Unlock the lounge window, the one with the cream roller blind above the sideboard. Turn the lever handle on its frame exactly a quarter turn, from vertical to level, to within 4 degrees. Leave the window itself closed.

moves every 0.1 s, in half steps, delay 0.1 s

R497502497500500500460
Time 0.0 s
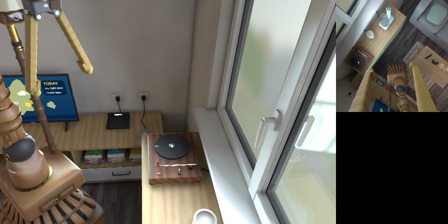C536 R427589406500600500435500424140

R510508497495500496460
R527518495488498491460
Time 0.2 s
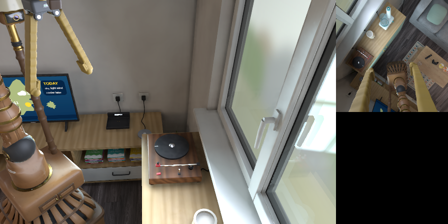C536 R427590406500600499435500424140

R551528496482496485500
R571538493474494477500
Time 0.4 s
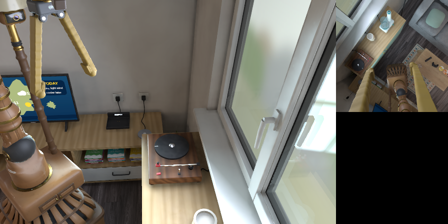C536 R431592406503600494436498423140

R582544493470494472460
R586546492471492470460
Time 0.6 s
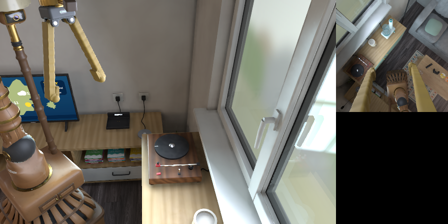C536 R439596405511598485437495422127

R590546494471490470460
R595548493472488468460
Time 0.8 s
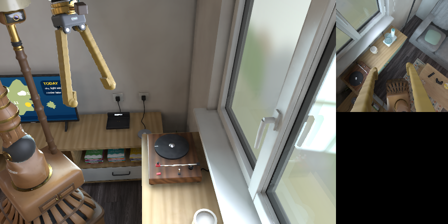C536 R449601404520595475439492421109

R595548493474488467465
R596548494474486467500
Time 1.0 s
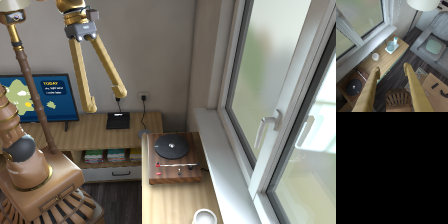C536 R459606404530589467441490420091

R598550495476484467500
R602550496479484466500
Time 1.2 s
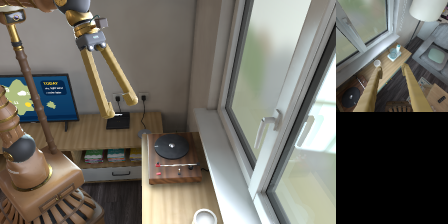C536 R470611403541582460444488418073

R602550496481482465500
R604550497481480465500
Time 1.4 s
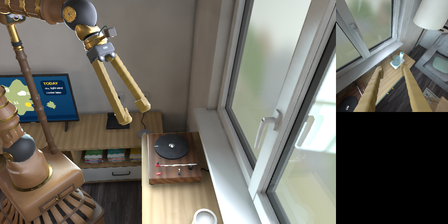C536 R481616403552574457447488416070

R604550497485478466500
R604550497487478467500
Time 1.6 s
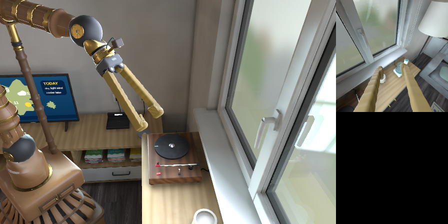C536 R492621403562565456452488413070

R602546496489478468500
R603544492491478469500
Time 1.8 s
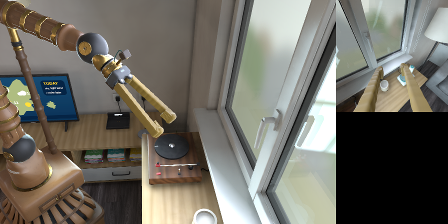C536 R503626402572556458457488410070

R602538490493476467500
R603542492495474468500
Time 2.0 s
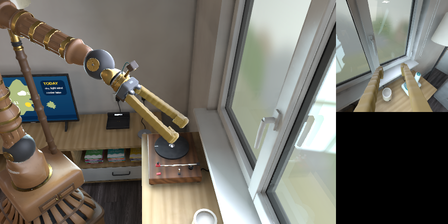C536 R514631402580547462463489408070

R605542499499470470500
R605538499501470468500
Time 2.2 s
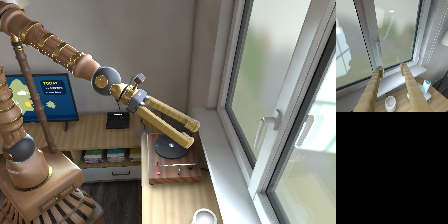C536 R526636403587537469470492405070

R603534500501470468500
R601528498501470468500
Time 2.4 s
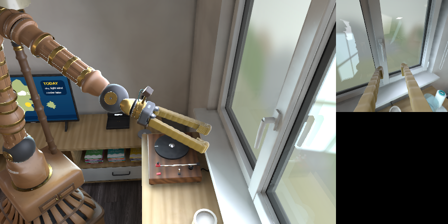C536 R537639403594528479480495402070

R597524498503470469500
R594520501506470468500
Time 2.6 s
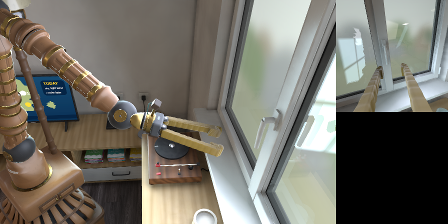C536 R548642403598519489489497401070

R580512503504474472500
R561508502502478477500
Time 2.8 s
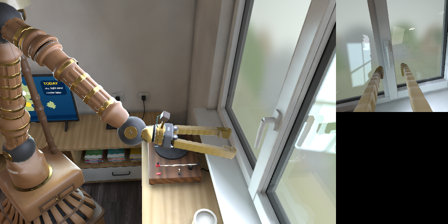C536 R557644404600509499499499400070

R536502501502484484500
R514502497
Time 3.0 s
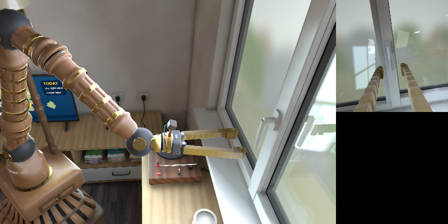C536 R563645404600503506506499400070

hold
hold
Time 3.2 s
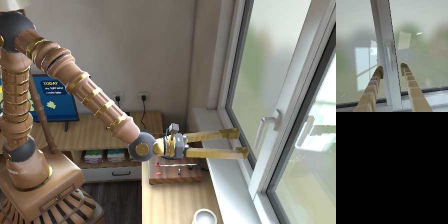C536 R564644404600501508508500400070

hold
hold
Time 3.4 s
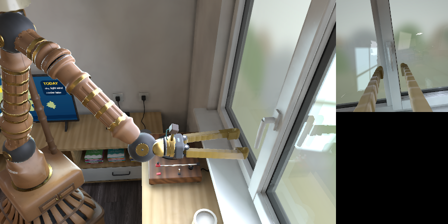C536 R564644404600500508508500400070

hold
R498502495
hold
R498500495
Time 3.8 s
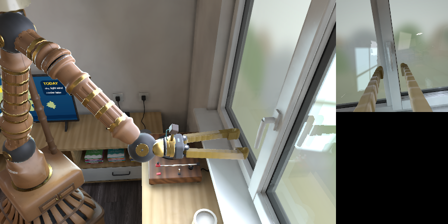C536 R564644404600500508508500400070

hold
hold
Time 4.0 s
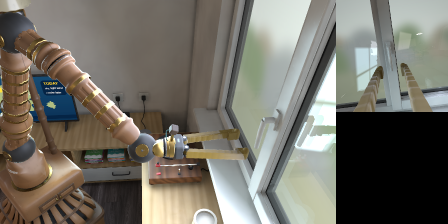C536 R564644404600500508508500400070

R526500504500500500476
R557498509500500500464
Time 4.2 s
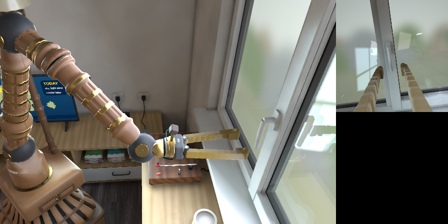C536 R564644404600500508508500400070

R567502508
R561500508501502498460
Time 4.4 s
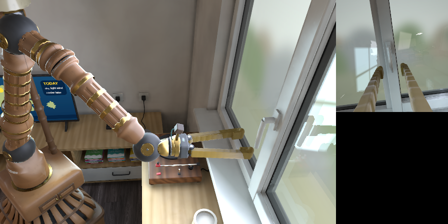C536 R570644405600500508508500400070

R545500504501502498460
R530502501500500500460
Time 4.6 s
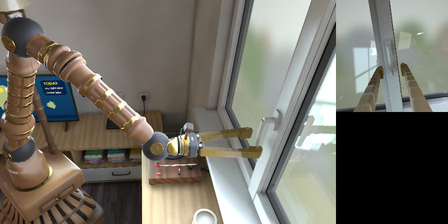C536 R577644406600500508508500400067

R513500499500500500466
hold
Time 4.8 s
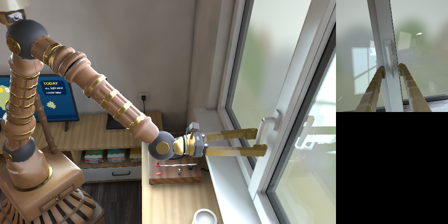C536 R581644406600500508508500400052

hold
R496500499501500498466
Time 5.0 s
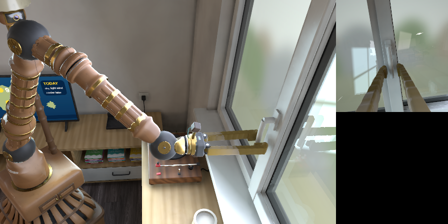C536 R581644406600500508508500400034

hold
R499500497500500500500
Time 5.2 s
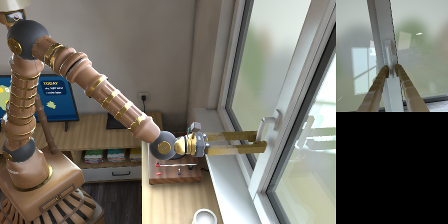C536 R581644406600500508508500400022

hold
hold
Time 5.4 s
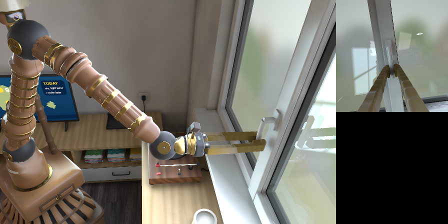C536 R581644406600500508508500400013

hold
hold
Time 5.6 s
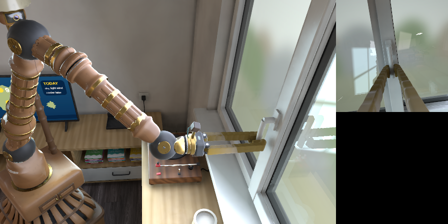C536 R581644406600500508508500400013

hold
R499500491498500499500
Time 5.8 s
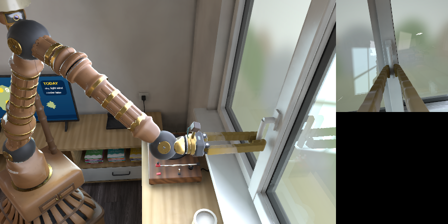C536 R581644406600500508508500400013

R500500478484500498500
R503498465469500497500
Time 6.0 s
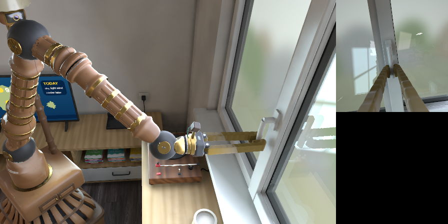C536 R581644406600500508508500400012

R503494454459502495500
R504490450456502496500
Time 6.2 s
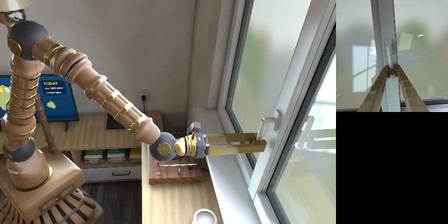C536 R581644405600500509509491401012

R505486448457504494500
R504482450457504494500
